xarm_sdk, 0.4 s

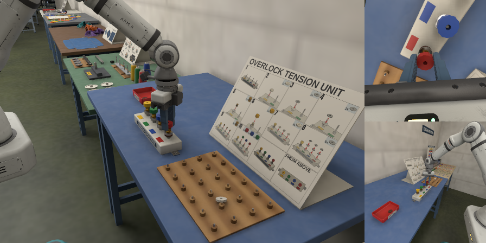R 535 -295 83, 0 0 -100, 92 40 0, 28. Camera 79 -982 497, 54 72 -44, 80 -60 -1
arm.set_servo_cartesian([535.4, -295.0, 82.9, -179.8, -0.1, 113.5])
arm.set_gripper_position(214)

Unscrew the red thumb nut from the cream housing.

arm.set_servo_cartesian([535.5, -295.1, 84.7, -179.7, -0.4, 134.2])
arm.set_gripper_position(120)
